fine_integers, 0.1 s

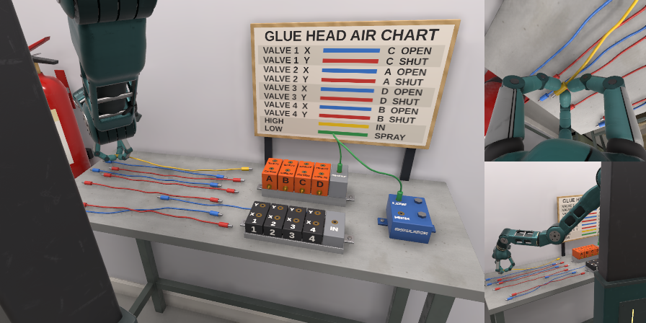R 356 497 49, 4 2 -100, -81 -58 -4, 11, tips 0 -16 137, 11 7 135, -10 6 135. Base. Camera -194 -362 534, 72 50 -48, 54 -84 -5
35551,49727,4903,-27601,14185,-374,1081,0,-1631,13675,1129,652,13523,-1020,589,13526,0,0,0

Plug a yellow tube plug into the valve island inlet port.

29906,51745,4188,-27935,13596,-240,49,0,-895,13267,435,255,13021,-431,295,13095,1,0,-2
